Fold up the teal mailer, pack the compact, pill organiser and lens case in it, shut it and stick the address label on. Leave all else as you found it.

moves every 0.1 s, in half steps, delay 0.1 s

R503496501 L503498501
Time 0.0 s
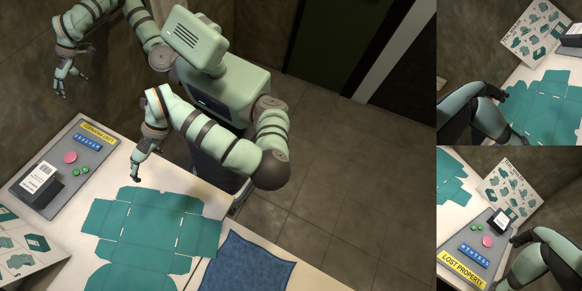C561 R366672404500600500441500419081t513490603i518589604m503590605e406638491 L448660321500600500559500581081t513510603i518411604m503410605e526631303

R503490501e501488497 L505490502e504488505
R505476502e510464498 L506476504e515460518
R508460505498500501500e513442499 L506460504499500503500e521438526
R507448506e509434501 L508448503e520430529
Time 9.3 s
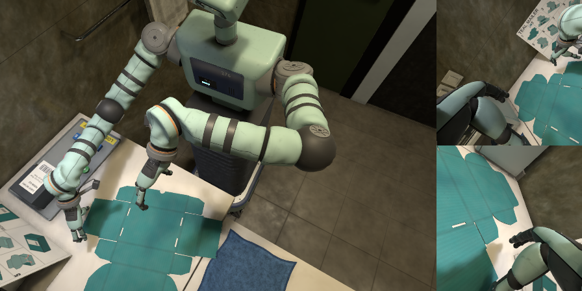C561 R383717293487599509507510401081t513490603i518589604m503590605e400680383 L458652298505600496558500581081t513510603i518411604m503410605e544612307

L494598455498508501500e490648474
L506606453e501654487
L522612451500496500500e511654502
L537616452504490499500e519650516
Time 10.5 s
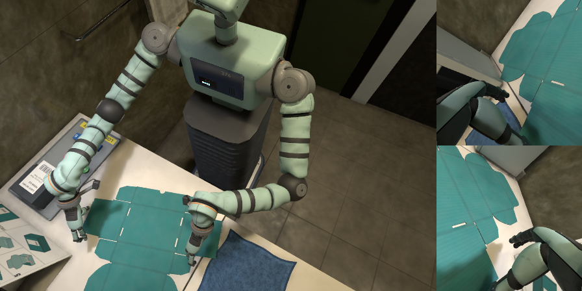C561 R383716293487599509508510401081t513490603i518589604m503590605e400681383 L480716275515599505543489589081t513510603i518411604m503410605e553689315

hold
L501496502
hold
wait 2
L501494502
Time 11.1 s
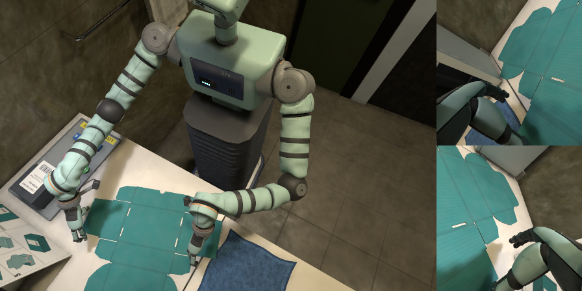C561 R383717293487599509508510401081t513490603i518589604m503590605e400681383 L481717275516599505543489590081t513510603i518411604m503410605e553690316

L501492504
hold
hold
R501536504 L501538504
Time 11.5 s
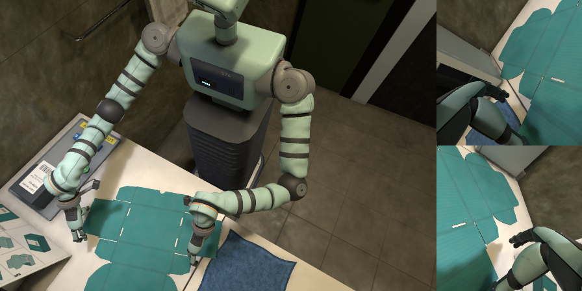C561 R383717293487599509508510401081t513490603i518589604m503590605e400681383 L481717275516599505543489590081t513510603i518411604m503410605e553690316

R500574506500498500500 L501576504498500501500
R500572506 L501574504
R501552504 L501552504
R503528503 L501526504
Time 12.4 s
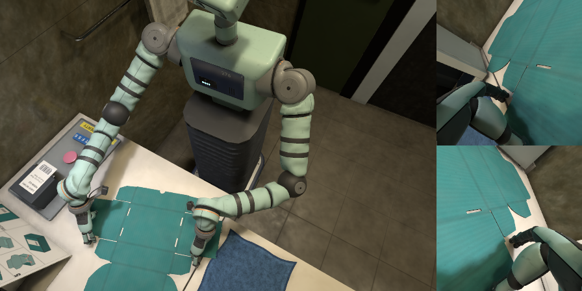C561 R383733294487599509508510401081t513490603i518589604m503590605e403685384 L481733276515599503543490590081t513510603i518411604m503410605e555695320

R511496513 L492498514
R500496528500504500500 L484498519500502500500
R486496542500506500500 L472496523500506500500m503502501
R479498546500508500500 L462496529503510501500m506504501
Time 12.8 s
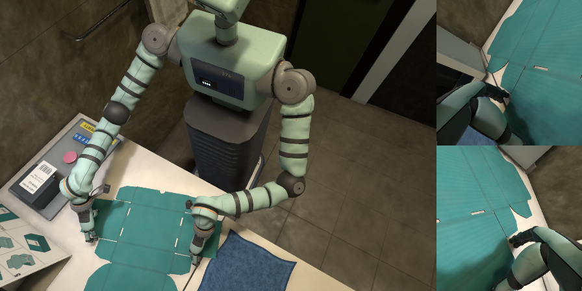C561 R384733297487599509507510401081t513490603i518589604m503590605e402688387 L480733277516599503543490590081t513510603i518411604m498408605e554696321

R477498547502508499500 L454494532503512501500m511505501
R482500532 L468496523m509505501
R493500511 Li502500500m505504501
R503498501500500500500
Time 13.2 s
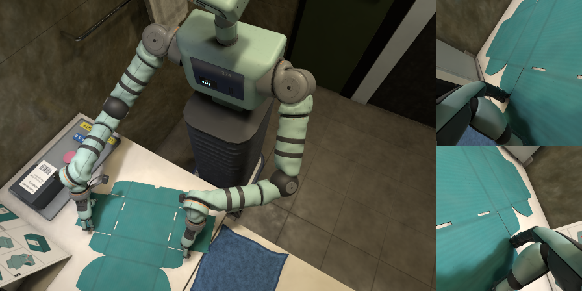C561 R380732305487599510502511401081t513490603i518590604m503590605e399691395 L473732282516599503547490588081t513510603i516411604m504411605e549696321

R504498499
R502500499 L504496499m501501500
R501502502497500497500 L518476491500502500500m501500500
R500504504492498497500 L537456479499500503500m499500500
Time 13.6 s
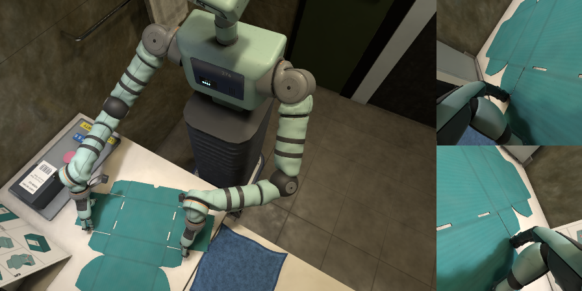C561 R380732305487599510502510401081t513490603i517589604m503589605e399691395 L473732282516599503547490587081t513510603i518412604m507412606e549696321

R498506507490498495500 L560466467498498505500m497498500
R498508507490500495500 L580486457497498503500i499500500e572486492
R500508504492500495500 L587498454495496504500e576484497
R500510504492498495500 L587498454496496506500
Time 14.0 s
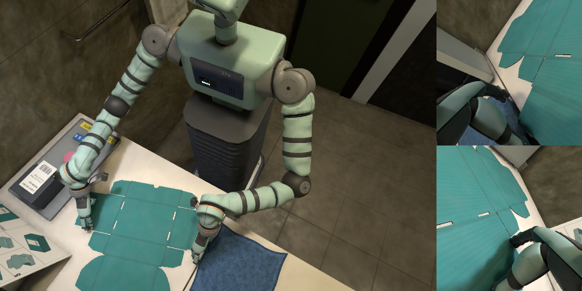C561 R379733306491600502503502400081t513490603i518590604m503590605e398693399 L485727275513599501547493588081t513511603i518411604m504411606e560694319

Ri501499501 L585498455496496506500
Rm501499501 L585500453495496504500
R499506503500500500500 L585500453495496504500
L584500455496496506500
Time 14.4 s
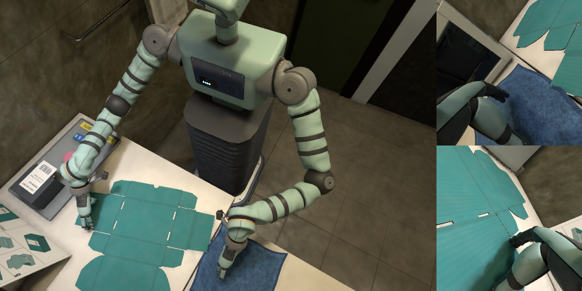C561 R379734306493600498504498400081t512489603i518589604m503590605e398694400 L505727264509600498545498589081t513511603i518411604m504411606e577690321

L573506462
L557514470496498501500
L532526482
Rt501501501i500501500 L511536494
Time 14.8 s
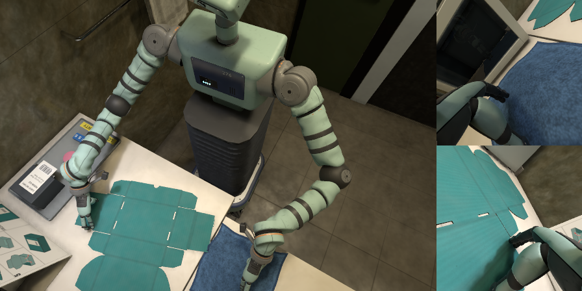C561 R379734306493600498504498400081t513489603i518588605m504590605e398694400 L521729255506600496543502590081t513511603i518411604m504411606e587687324

Rm500499500 L503524501
Rt501502501i499501500 L501506502
L505504496
L513504489
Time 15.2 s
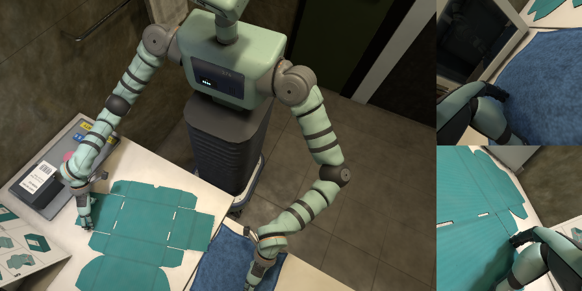C561 R379734306493600498504498400081t513489603i518590604m504590605e398694400 L522734254506600495543502590081t513511603i518411604m504410605e587689325

L517504487m499500500
L516504485500500500500t499498501
Rm500498500 L516504485t498498501
L518504487t496497501
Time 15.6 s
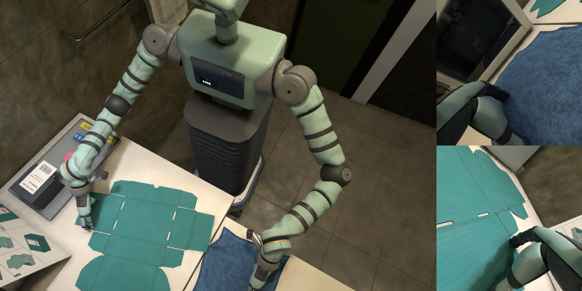C561 R379734306493600498504498400081t513490603i518589604m504590605e398694400 L525734251505600495543502590081t516512603i518411604m504411605e588687324

Rt500501500 L518504485t494497501
L518504485t492497501i500499500m499499500
Rm500498501 L514504491t492496501m498498500
Lt492497501
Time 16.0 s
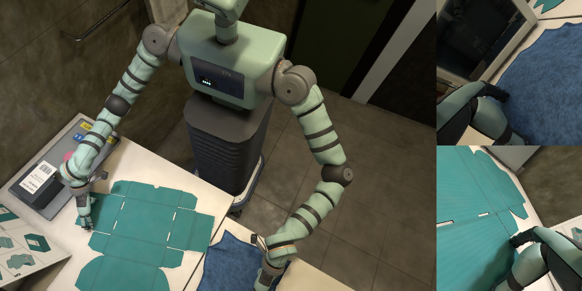C561 R379734306493600498504498400081t514489603i518589604m504590605e398694400 L528734248505600495543502590081t516512603i518411604m504411605e588686324

Lt494496501
Rt499502501
Lt499497501
Ri501501499
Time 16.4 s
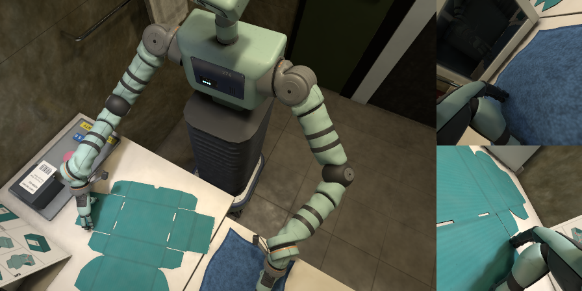C561 R379734306493600498504498400081t514489603i517589604m503589605e398694400 L529734248506600495543502590081t509510603i517410604m503409605e588686324

Rt498502500 L501500502t501497501
L499480503t502498501i501501500
Ri500503499m500499500 L491460505t503496501i500503501m500504500
L465464515504502499500t503493501i500507501m501509500
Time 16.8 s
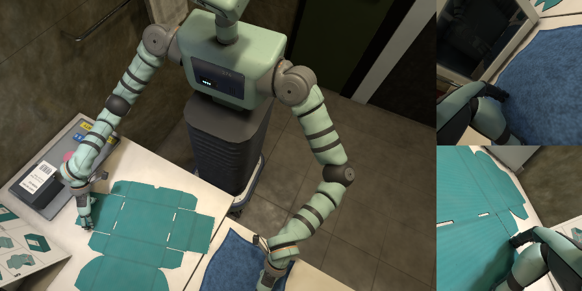C561 R379734306493600498503498400081t513488603i518588605m503589605e398694400 L529732248506600495543502590081t509509604i518411604m502409605e589686323

Rt499503501 L438482528506502498500t502488501i500511500m501512500
Rt499503501 L423492534507502495500t501488500m501512500
L421494534507504495500t501490500m500512500
R499502503 L421494534507504497500t500490500i500506499m500512500
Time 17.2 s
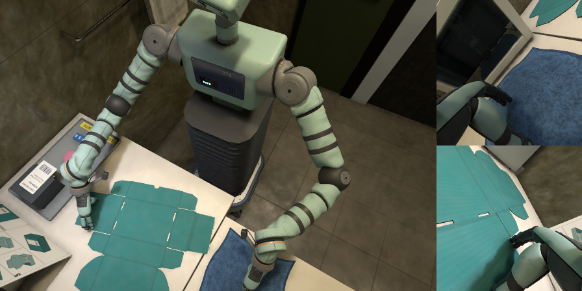C561 R379734306493600498503498400081t513489603i518591604m503589605e398694400 L518728253508600499544498590062t512497605i518424606m503421605e583686320

R501496502t499504501m501500501 L421496534507502497500t500488500i500511500m500512500
R500488500i500499500 L422496536507502495500i500512500m500511500
R499478498t499504500 L422494536507504495500t500497500i500505500m500505500
R497478497503498501500t500501500i500499500 L424494535507504497500t500497500i500505500m500503500
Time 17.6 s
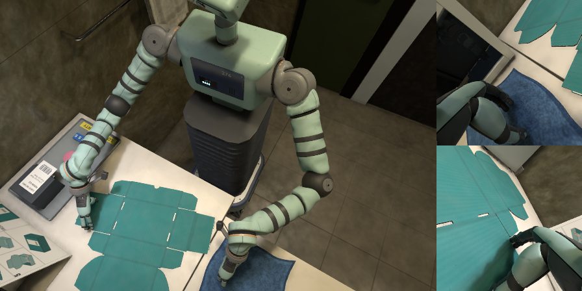C561 R379733306493600498504498400081t512491603i518590604m504589606e398694400 L500728260511599504546492589037t513485605i518434605m503436605e570688317

R495484493505498502500t501498499m499500499 L424496537507504497500t501489498i500508499m500504499
R495490487508498503500t501496500 L424496535507504497500t500499500i500502500m500501500
R494494483510498505500 L425498535506502498500t501492498i500505499m500503499
R492496486511498507500m500501500 L431502533506502498500t500504500i500498500m500499500
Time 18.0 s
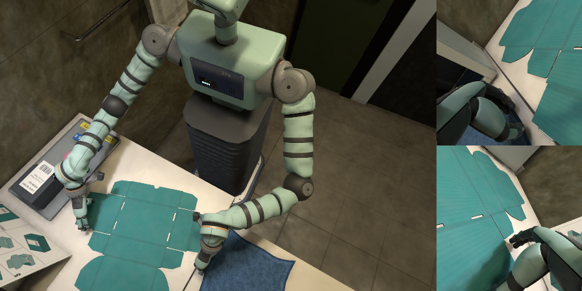C561 R378730304492600502505502400081t513491603i518589604m503589605e397691396 L483727268514599509548485587025t513478604i518441605m503440605e556689315

R493498488511498507500 L442508528506502498500
R496510491 L466522517
R499518496503500503500 L491536505500502500500
R502512499 L503526501
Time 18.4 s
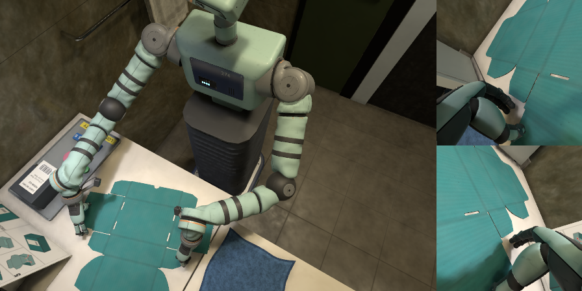C561 R376731301488599509506510401081t513489603i518589604m503590605e399686390 L470730273516598513548481585029t513481604i518440605m503440605e544689316

hold
Li500499501
Li500499501
Rm501499500
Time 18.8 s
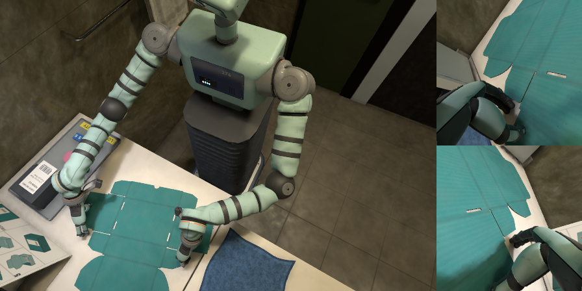C561 R376733301487599509506510401081t513489603i518589604m503590605e399686389 L470733273515598512549482585030t513482604i517440605m503439605e544690317

hold
Li501498501
hold
Rm501499501 Li501497502
hold
Rm502499501
Li501496501
hold
hold
Li501495500
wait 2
Li500495501
L503508503
Li500494501
hold
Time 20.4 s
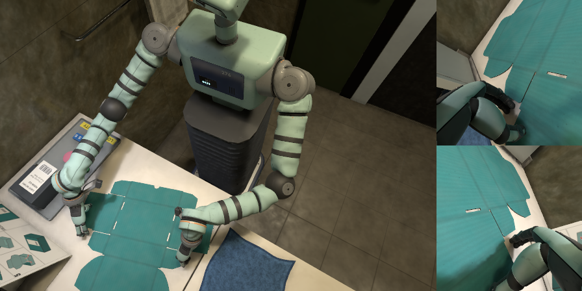C561 R376733301487599509505510401081t513489603i518589604m503590605e399686389 L470732273515598512549483585030t513482604i517440605m503439605e544690317

hold
Li501494502
hold
hold
Li501493501
hold
hold
hold
hold
hold
Li501492501
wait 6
Li502491500
hold
hold
hold
Li501492502
hold
R503500503 L500506504
R511500507 L496504512i501491502
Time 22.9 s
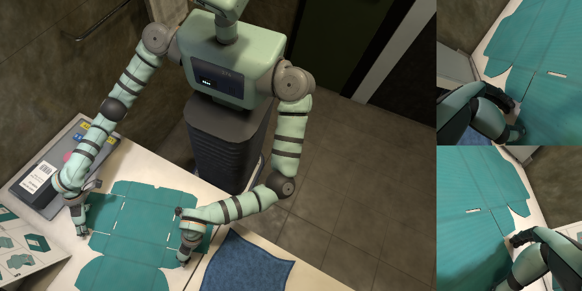C561 R376733301487599509506510401081t513489603i518589604m504590605e399686389 L470733273515598512549482585030t513482604i518440605m503439605e544690317

R516500515502500499500 L494502517
R516500526502504499500 L497504520502504499500
R516500537502506499500 L500504523502506499500i501495500
R517500549502508499500 L505506524504510499500
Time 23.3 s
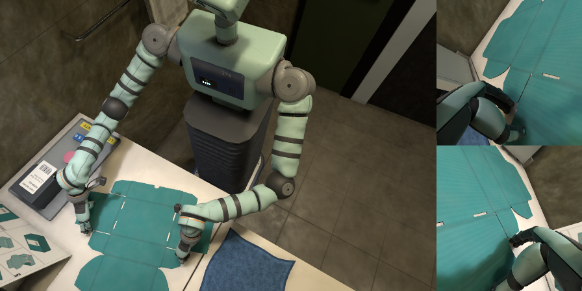C561 R379733304487599510504510401081t513489603i517589604m504590605e399689393 L470732276515598511550483585033t513482604i517433606m503439605e544691317

R519500555502510499500 L507506525504512499500i502502500
R520500559501512497500m500498500 L508506527502512499500i502505500
R522500558501512497500i502500500 L510506526502512499500i502507500
R522500558502510499500m499498500 L510506526503512497500i502508499
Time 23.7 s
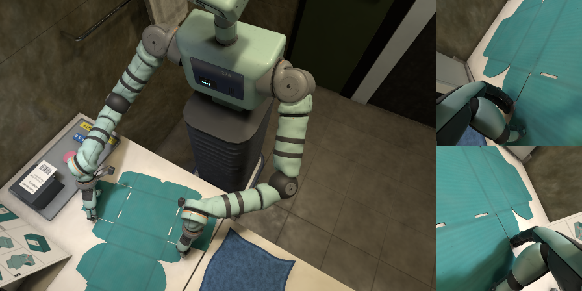C561 R383733316488599510495510401081t513489603i516589604m504590605e397695405 L470732280515598510557483581035t513482604i517431606m503439605e547692318

R522498558502510499500 L510506526503512497500i502509499
R524498557502510499500i502499500 L510504526504512499500i501508499
R524498557502510499500i502499500 L508504527502512499500i500506500
R523498555502512499500i502498501m500501500 L507502525502512499500
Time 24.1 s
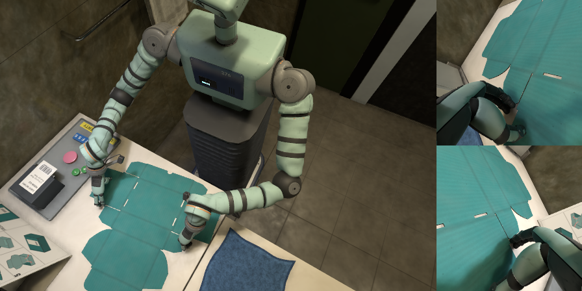C561 R387733328489599512488510401081t513489603i518589604m504589605e397700416 L472733286517598509563482575030t513482604i519440605m503439605e550694319

R523498555500512500500i501496502 L507500525502512499500e512498498
R523498555500510500500i500494502 L508502527502512499500i500500501
R523498555502510499500i500494502 L508502527502512499500i500499500
R522500554502510499500i500494501 L507502525501512497500i500498500
